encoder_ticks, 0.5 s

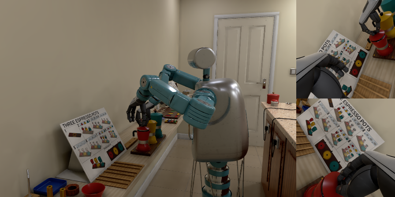R joints 123 3 -108 111 66 -65 97, 437 84 177, 1 2 -100, 94 35 2, 8, tips 15 33 125, 24 55 126, 6 59 125. L joints 104 97 -71 132 101 -71 7, 378 342 262, 0 0 -100, -87 50 0, 70, tips 15 -4 124, 24 -90 126, 6 -89 125. Torso joints 258. Base. Camera -18 1403 551, 30 -94 -16, -95 -31 0
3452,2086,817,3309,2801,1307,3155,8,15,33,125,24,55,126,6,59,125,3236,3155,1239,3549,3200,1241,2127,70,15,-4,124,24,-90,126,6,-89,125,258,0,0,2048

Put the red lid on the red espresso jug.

3435,2082,805,3310,2777,1311,3170,11,15,31,125,24,57,126,6,61,126,3235,3155,1239,3549,3200,1241,2127,70,15,-4,124,24,-90,126,6,-89,125,258,0,0,2048
